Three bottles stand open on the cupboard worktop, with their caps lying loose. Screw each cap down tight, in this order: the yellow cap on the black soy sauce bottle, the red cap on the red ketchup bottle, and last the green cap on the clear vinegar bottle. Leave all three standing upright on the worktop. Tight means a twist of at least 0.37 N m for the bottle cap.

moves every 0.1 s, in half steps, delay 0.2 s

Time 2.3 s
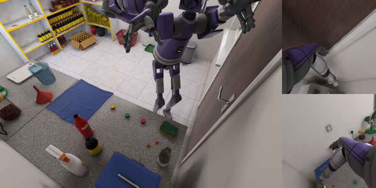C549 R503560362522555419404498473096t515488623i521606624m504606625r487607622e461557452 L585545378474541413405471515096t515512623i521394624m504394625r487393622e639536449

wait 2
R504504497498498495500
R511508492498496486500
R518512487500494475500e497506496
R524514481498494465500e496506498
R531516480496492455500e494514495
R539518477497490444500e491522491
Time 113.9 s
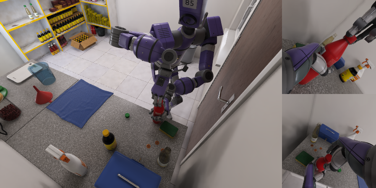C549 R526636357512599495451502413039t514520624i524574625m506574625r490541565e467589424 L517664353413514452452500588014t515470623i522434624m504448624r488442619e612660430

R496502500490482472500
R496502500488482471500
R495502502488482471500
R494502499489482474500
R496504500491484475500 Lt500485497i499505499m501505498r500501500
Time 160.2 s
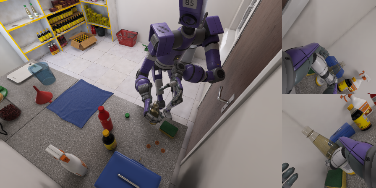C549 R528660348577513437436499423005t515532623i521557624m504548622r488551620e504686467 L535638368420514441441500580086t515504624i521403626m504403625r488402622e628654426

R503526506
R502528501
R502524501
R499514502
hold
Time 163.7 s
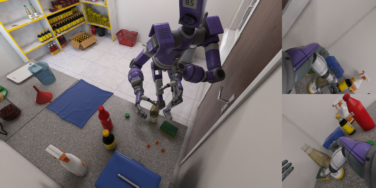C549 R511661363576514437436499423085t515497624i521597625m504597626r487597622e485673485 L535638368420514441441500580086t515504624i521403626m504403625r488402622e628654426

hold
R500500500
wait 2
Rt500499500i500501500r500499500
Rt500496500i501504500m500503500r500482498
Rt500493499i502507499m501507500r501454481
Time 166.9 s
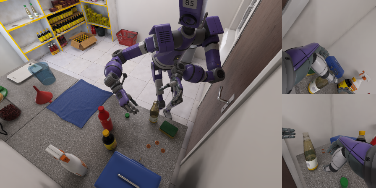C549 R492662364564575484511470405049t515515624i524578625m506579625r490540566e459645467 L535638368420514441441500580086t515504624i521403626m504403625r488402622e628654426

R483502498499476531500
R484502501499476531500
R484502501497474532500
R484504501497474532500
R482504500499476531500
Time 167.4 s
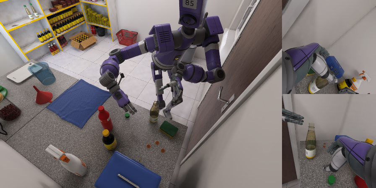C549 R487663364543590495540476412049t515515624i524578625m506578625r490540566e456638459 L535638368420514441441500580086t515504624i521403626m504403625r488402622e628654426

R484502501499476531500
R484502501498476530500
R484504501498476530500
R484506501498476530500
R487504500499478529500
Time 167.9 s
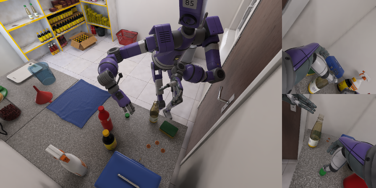C549 R481664365517599500563489423049t515515624i524578625m506578625r490540566e455632453 L535638368420514441441500580086t515504624i521403626m504403625r488402622e628654426

R491502500498484521500
R495502502500490513500
R497500501
hold
hold
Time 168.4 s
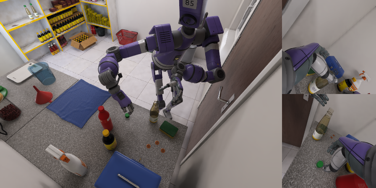C549 R478665365500600500574500432049t515515624i524578625m506578625r490540566e455629451 L535638368420514441441500580086t515504624i521403626m504403625r488402622e628654426

hold
R500516500t500504500i500496500m500496500e498494504 L490514493500502500500t500496500i500503500m500504500r500504500
R501534498i500498500m500498500 L481528485500506500500t500495500i500504500m500506500r500505500
R501550498t501511499i500495499m500495499r500500498 L473542479500510500500
R501554498t500499500i500499500m500499500r500499500 L467550476500514500500t500496500i500503500m500504501r500504500e492506503
R500548500t500507499i500496499m500496499r500500499 L464556474500514500500i500503500m500502500e487504502
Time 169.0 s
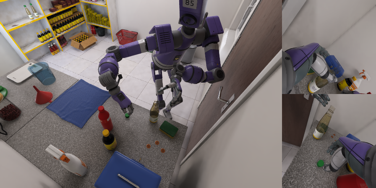C549 R478669365500600500574500432043t515518624i524576625m506576625r490540566e454629451 L533641366419514443443500582078t515500624i521406626m504407625r488406622e627655427

R500536500t499497501i500500501m500500501r500500501 L463558472500514500500t500497500i500501500e483504502
R500528500t500498501 L462556473500514500500t501489500i500504500m500504499e478508504
R502528501499500502500 L461556475500512500500t500499500i500499500m500501500e468522515
R500526500 L462554478t500502500i500501500m500499501e457530522
R500524500 L463552481500502500500m500498501
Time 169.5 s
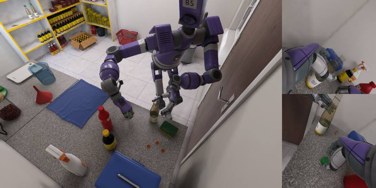C549 R478680364500600500573500432039t515520624i524574626m506574625r490540566e455630452 L523656360412514454454500589066t515492625i521410626m504412625r488409622e621658428

R500514500 L466544482m500499500
L470532484
L473520486
L477512488
L486506493
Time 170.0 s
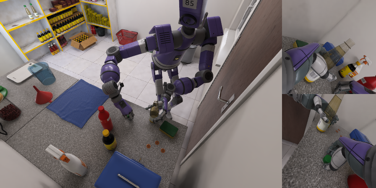C549 R479684364500600500574500432040t515519625i524574626m506574626r490540566e455630452 L514667355411514456455500589071t515496625i521410626m504410625r488409622e610661432

hold
hold
hold
Rt500506500i500494500m500494500 Lt500496500i500503500m500505500r500505500
hold
Rt500506500i500493500m500494500 Lt500496500i500503500m500505500r500505500
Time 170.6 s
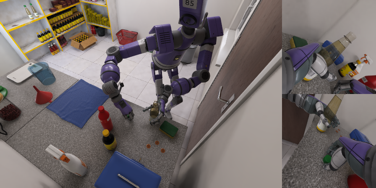C549 R479684364500600500574500432040t515519625i524574626m506574626r490540566e455630452 L511668354412514456455500589071t515496625i521410626m504410625r488409622e607661432

Rt500505500i500494500m500494500 Lt500496500i500503500m500505500r500505500
Rt500505500 Lt500496500i500503500m500505500r500505500
Rt500506499i500496499m500497499r500500499 Lt500496500i500504500m500505500r500505500
Rt501514496i499493498m500494497r500500497 Lt500496500i500504500m500505500r500505500
Rt502519494i499490497m500492496 Lt500496500i500504500m500505500r500505500
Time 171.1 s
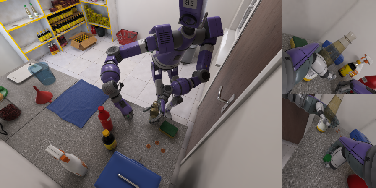C549 R478684364500600500573500432024t515527625i524565626m506565626r490540566e455630452 L511668354412514455455500589058t515490625i521415626m504419625r488418622e607661432

Rt501516495i499491497r500500497 Lt500496500i501504500m500505500r500505500
Rt501516495i498490497m499492497r500500497 Lt500496500i501505500m500505500r500505500
Ri498490497 Lt500496500i500505500m500505500r500505500
Rr500500497 Lt500496500i500505500m500505500r500505500
Rt502517495r500501497 Lt500496500i500506500m500505500r500505500
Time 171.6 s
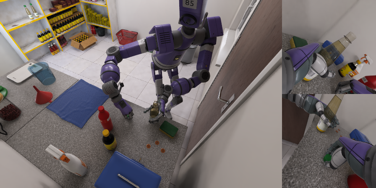C549 R479684364500600500574500432021t515529624i524564625m506564625r490540561e455630452 L511668354412514455455500589045t515484625i521422626m504427625r488425622e607661432

Lt500496500i500506500m500505500r500505500
Rr500501497 Lt500495500i500506500m500505500r500505500
Lt500495500i500506500m500505500r500505500
Lt500495500i500506500m500505500r500505500
Rt501516495r500501499 Lt500495500i500504500m500505500r500505500
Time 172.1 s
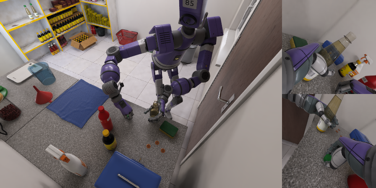C549 R479684364500600500574500432021t515529624i524564625m506564625r490541557e455630452 L511668354412514455455500589030t515478625i521431626m504434625r488433622e607661432

Lt500499500i500500499m500505500r500505500
Rm500493498r500501499 Lm500505500r500505500
Lt500501500i500499500m500505500r500505500
Lm500505500r500505500
Li500499501m500505500r500505500
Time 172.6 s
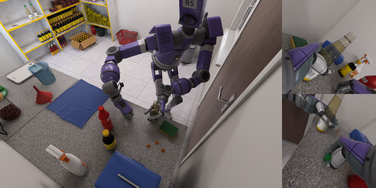C549 R479684364500600500574500432021t515529624i524564625m506564625r490543556e455630452 L511668354412514456455500589022t515475625i521433625m504442626r488441622e607661432

Lt500497500i500501500r500501500
Rt502514496i499491498 Lt501488498i500505499m500501499r500501499
Rm500494498 Lt501479495i499510497m500502498
Lt502476492i499513496m500504497r500504498
Rt501513497i498492498 Lt501481494r500505498
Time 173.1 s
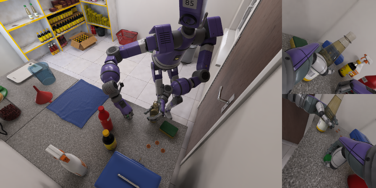C549 R478684365500600500574500432021t515529624i524564626m506564625r490543555e455630452 L511668354412514455455500589016t516472624i521435625m504447625r488444622e607661432

Rt501511497i498493498m501495498 Lt501486496i500508498r501506498
Rt501510498 Lt500489497r501505498
Rt501509498i499494498m500496499 Li500505499
Rm500497499
Rt501508498i500495498r500500501
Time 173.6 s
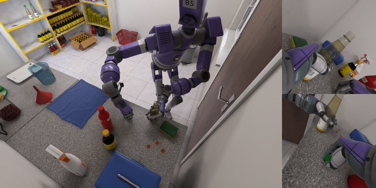C549 R478684364500600500574500432022t515528624i523564626m507564625r490543555e455630452 L511668354412514455455500589003t516464622i521441623m504451622r488447620e607661432

R498490499500498500500
R498470499500494500500t501509498i499495499
R498448499500490500500t501512497i499494499m500496499
R500434500500486500500t501514496i498493498m500495498
R506422501500480500500
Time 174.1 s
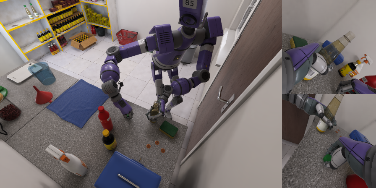C549 R478680364500600500575500434022t515528624i524564625m507564625r490543556e455630451 L511668354412514455455500589003t516464622i521441623m504451622r488447620e607661432

R517410502501470498500t501511497i499493498
R525402504500464500500
R529402506502462501500t502512497
R529402509502462501500t502513497r500500499
R530400507500460500500
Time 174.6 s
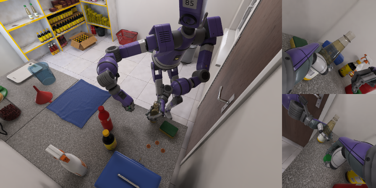C549 R482657365500600499589500454021t515528624i524564625m507564625r490543556e455623444 L511668354412514455455500589003t516464622i521441623m504451622r488447620e607661432

R531408505500462500500
R534418500503462499500
R537432494503462499500t501511497
R542448488500460500500
R547464484500460500500m499496498
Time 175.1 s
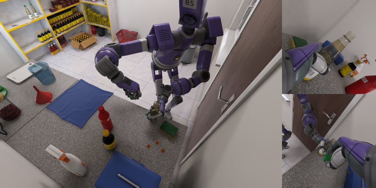C549 R490634366500600500599500487021t516528624i524564626m507564625r490543555e458609432 L511668354412514455455500589003t516464622i521441623m504451622r488447620e607661432

R549478480500462500500m499496499 Lt499489497r500503499
R553484476500460500500e540458444
R554488474500460500500t501512497m500495499e546464443
R553494476499462502500m500495498
R550496481498462504500
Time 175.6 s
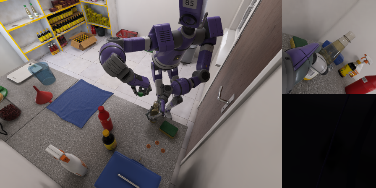C549 R503626361500600500597500523021t516528624i524564626m506564625r490543555e468596419 L511668354412514455455500589003t515464622i521441623m504451622r488447620e607660432

R548498491495462506500t501511497m500496498
R544502498493464510500
R542506506492464511500
R539508511491466513500t501512497 L500500500
R536510514489466512500t501513497m500495499
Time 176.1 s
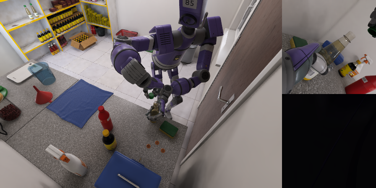C549 R515625358495600496584507554021t516528624i524564626m506564625r490543555e477590410 L511668354412514455455500589003t515464622i521441623m504451622r488447620e607660432

R534510513489468512500i498492498
R526514511493476510500
R515520506495486506500t501512497i499493498m500495498
R507520504t501510497i499494498m500496498
R502510501500498500500t501508498m500497498
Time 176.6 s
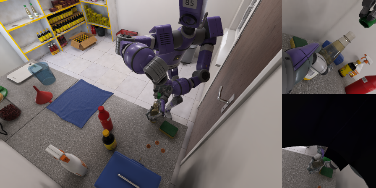C549 R523628361487598485565520573021t515528624i524564626m506564626r490543555e480588409 L511668354412514455455500589003t515464622i521441623m504451622r488447620e607661432

Rt500507499i499495499m500498499r500500501
Rt501510498i499494499m500497499
R500500500t501515496i499492498m500494498
Rt501514496m500495498
Rt501511497i499493498m500496499
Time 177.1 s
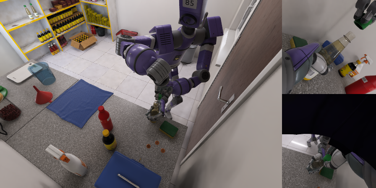C549 R524630361487598484564520574022t515528625i524564626m506564625r490543556e480588408 L511668354412514455455500589003t515464622i521441623m504451622r488447620e607661432

R498502499501500503500t501508498i499495498m500497499
R496508495503500504500t501507498m500498499
R494512495503500504500r500500501
R492514494t501509498i499494499m500497499
R494512495t501514496i499492498m500494498
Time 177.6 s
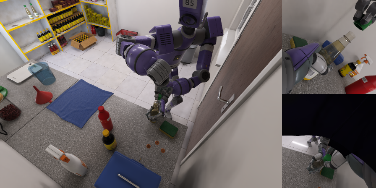C549 R523631361485598486564521574022t515528624i524564625m506565625r490543556e480588408 L511668354412514455455500589003t515464622i521441623m504451622r488447620e607661432

R497510494t502520494i498489497m500491497
R497508494t502519494m500492497r500500499
R496508495t502518495i498490497m499493498
R496508495t502516495i499491497m499494498 Lt501490497r501504498
R497508496t502515496
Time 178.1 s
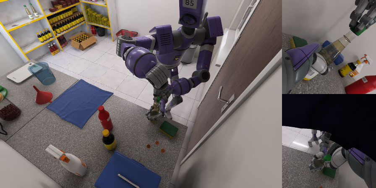C549 R522634359485598486563521574021t515529624i524564626m507564625r490543557e481589407 L511668354412514455455500589003t515464622i521441623m504451622r488447620e607661432

R497506496503500499500t501514496
R496504498506500497500i498492498m500495498 Lr500502499
R497504496511500492500
R497504496513500489500t501513497
R497504496516500486500
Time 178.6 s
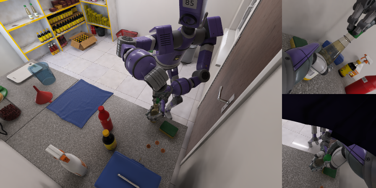C549 R521636359487598489564517575021t515529624i524564626m506564625r490543556e481590406 L511668354412514455455500589003t515465622i521441623m504451622r488448619e607660432

R497504496517500484500
R499502497513500489500
R498500499507500495500t501512497i499493498m500496499
R500500500t501511497
Rt501510497
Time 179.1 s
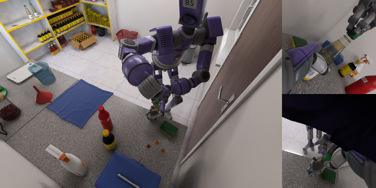C549 R521636358498600501565500576021t515528624i523564626m506564625r490543556e484592403 L511668354412514455455500589003t515465622i521441623m504451622r488447619e607661432

Rt501510498
R500502500t501509498i500494498m500497499
R500504500498500499500t501511497i500493498m500496498
R499506502499500497500
R499506502497500496500
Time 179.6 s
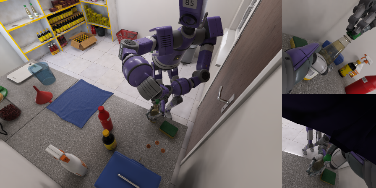C549 R521637358498600502565500576022t515528624i524564625m506564625r490543556e484592403 L511668354412514455455500589003t515465622i521441623m504451622r488447619e607661432

R500506500499514497500t501512497i498493498
R500502500498538499500t501515496i498492498m500494498
R498502499500564500500t502516495i498491497
R497502501500586500500
R500502500500598500500
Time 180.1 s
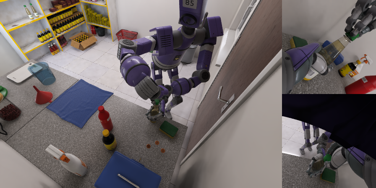C549 R521638358499600500577500563021t514528624i524564625m506564625r490543556e478594408 L511668354412514456455500589003t515464622i521441623m504451622r488447619e607661432

R500502500500604500500t503517496m500493498
R500502500500606500500t503519494i498490497m500492497
R500502500500606500500
R502502501500604500500t503518495m500493498
R502502501500602500500t503517495
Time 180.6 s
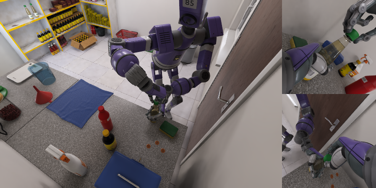C549 R521638358499600501598501480021t515529624i523564625m506564625r490543556e462602425 L511668354411514456455500589003t515465622i521441623m504451622r488447619e607661432

R502502501500602500500
R501502498500606500500t503516496i499491498m500494498
R501502498500608500500t503515496i499492498
R501502498500606500500t503514496m500495498e514474473
R501502498499604502500t503513497i499493498
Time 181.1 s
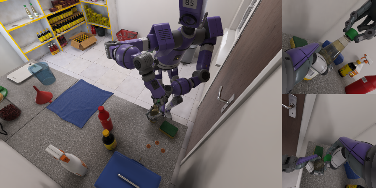C549 R521638359500600501543501410021t515528624i524564625m506564625r490543556e459607431 L511668354412514456455500589003t515465622i521441623m504451622r488447619e607661432

R501502498501604503500t503511497i499494498m500496498
R501502498501606503500m500496499
R501502498502606501500
R499502497502606501500t503513497i499493498
R500502500501606503500t503516496i499492498m499494498e584424443
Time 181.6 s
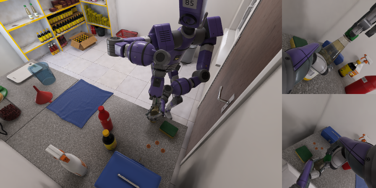C549 R521638358501600500454500411021t515528624i524564625m507564625r490543556e469592418 L511668354411514456455500589003t515465622i521441623m504451622r488447619e607661432

R500502500503606504500e596408455
R500502500504604502500m500493498e601410467
R498502499502606501500t503514496m500494498
R499500497501608503500t503513497
R501502498502598501500t503512497i498492498m500495498 Lt499490498i500506498r500501500
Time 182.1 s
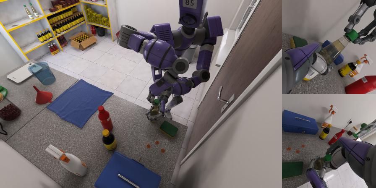C549 R521638358501600500401501483021t515529624i524564625m506565625r490543556e491574408 L511668354411514456455500589003t515464622i521441623m504451622r488448619e607661432

R503502499502582501500t503511497i498493498
R502502501502554501500
R500502500502524501500t503510498m500496499
Rt503511497 Lt501488497i500504499
Rt503513497i499492498m500495499
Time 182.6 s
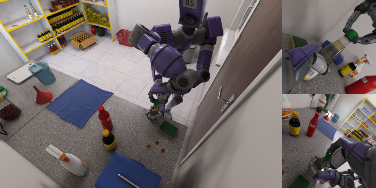C549 R521638358500600501414499550021t515528624i523564626m506564625r490543556e500574402 L511668354411514456455500589004t514466622i521442623m504451622r488447620e607660432

hold
Rt501506499i499496499m500497499
R500500500500498500500t500499500i499500500m500500499
R500498500500482500500t500499500i500501500m500501500
R501500498501458498500t500498500i500502500m500502500
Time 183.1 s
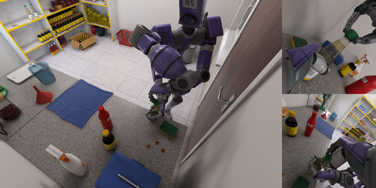C549 R521638358500600501414499551022t515528624i524565626m506565625r490543556e500574402 L511668354411514456455500589004t515465622i521441623m504451622r488447620e607661432

R501500498499430497500t500498500i500502500m500503500 Lm500501499
R500500500498408499500t500497500i500502500m500503500
R500498500500396500500t500496500i500506500m500506500r500499504e440504536
R501500503500392500500i500504500r500499505
R499500502501390498500m500503500r500499505
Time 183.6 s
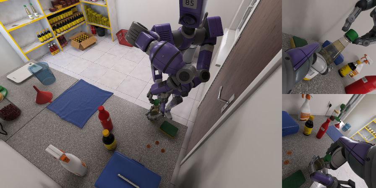C549 R521638358500600500400500498029t515525625i523568626m506568625r490543556e491573408 L511668354412514456455500589003t515465622i521441623m504452622r488447620e607661432

R499500502501392498500r500499505
R500500500500390500500r500499505
R502500501500390500500
R499500502500390500500 Lt501489497i500504499m500501499
R499500502501390498500
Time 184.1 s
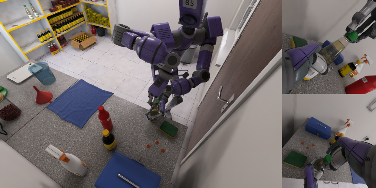C549 R521638358500600501446501416035t515522624i523572626m506572625r490541565e469585422 L511668354412514455455500589003t515465622i521441623m504452622r488447620e607661432

R497502501501390498500
R498502499500390500500
R498502499498388499500
R498500499498388499500
R498500499500390500500
